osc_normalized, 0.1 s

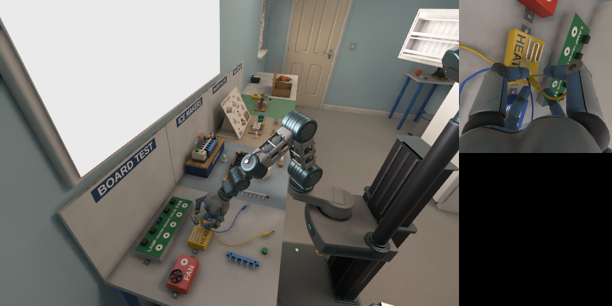R 646 157 86, 54 12 -83, 70 -60 38, 45, tips 0 -29 158, 34 0 156, 0 34 156, -27 0 157. Base. Camera 482 713 824, 8 -82 -57, -99 -11 2

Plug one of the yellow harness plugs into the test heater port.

[0.007, 0.001, 0.003, 0.000, 0.000, 0.000, 0.52, 0.000, 0.004, 0.006, -0.003, 0.000, 0.006, 0.000, -0.007, -0.001, 0.000, 0.000, 0.000, 0.000, 0.000, 0.000]
